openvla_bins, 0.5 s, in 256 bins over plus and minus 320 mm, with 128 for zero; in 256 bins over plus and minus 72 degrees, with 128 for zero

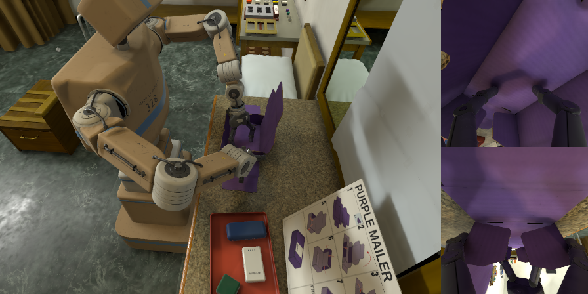R 89 30 982, 9 -7 99, -99 -11 8, 126, tips 0 -83 139, 0 92 135. L 96 -15 1038, 18 83 54, 82 -42 38, 59, tips 0 39 146, 0 -37 146. Base. Camera 785, 0 -66 -75

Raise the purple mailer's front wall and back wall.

128 128 128 128 128 128 255 128 131 130 128 125 129 128 128 128 128 128 128 126 128 128 128 128 128 128 128 128 128
